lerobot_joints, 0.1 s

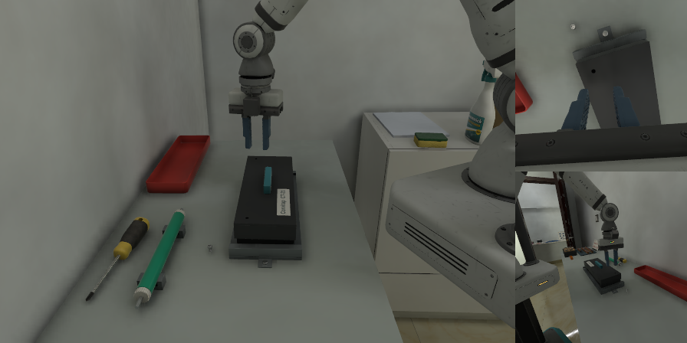R joints -45 29 109 0 42 -97, 415 356 117, 0 0 -100, -62 -79 0, 30. Torso joints 549. Base. Camera -323 661 422, 84 -35 -43, -39 -92 -2
{"j1.pos": -45.1, "j2.pos": 29.1, "j3.pos": 109.0, "j4.pos": -0.1, "j5.pos": 42.0, "j6.pos": -96.7, "grip.pos": 27, "t1.pos": 548.9, "forward.pos": 0.0, "left.pos": 0.0, "turn_left.pos": 0.0}

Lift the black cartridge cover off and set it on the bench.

{"j1.pos": -51.3, "j2.pos": 26.0, "j3.pos": 114.9, "j4.pos": -0.1, "j5.pos": 39.2, "j6.pos": -96.4, "grip.pos": 27, "t1.pos": 548.9, "forward.pos": 0.0, "left.pos": 0.0, "turn_left.pos": 0.0}
